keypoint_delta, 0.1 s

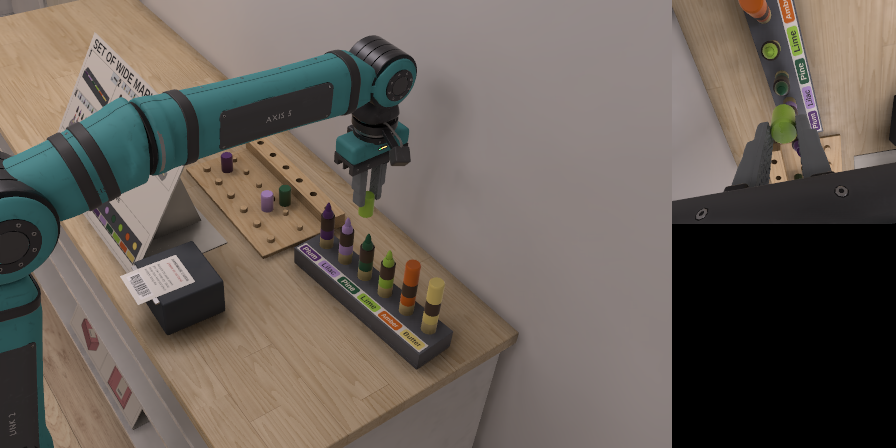R 87 756 959, 0 100 0, -79 0 -61, 24. Base. Camera 971, 3 65 76, 100 -5 0

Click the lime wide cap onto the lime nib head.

R537510458483500485520500513 B500500500
